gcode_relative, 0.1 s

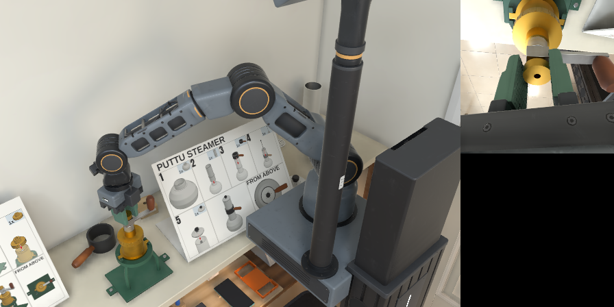R 317 470 232, -1 0 -100, 32 -95 0, 26. Base. Camera -506 782 1040, 63 -50 -60, -63 -77 -2

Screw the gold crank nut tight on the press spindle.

G91 G1 X0.0 Y0.0 Z0.0 A0.1 B-0.2 C-12.6 S0.3
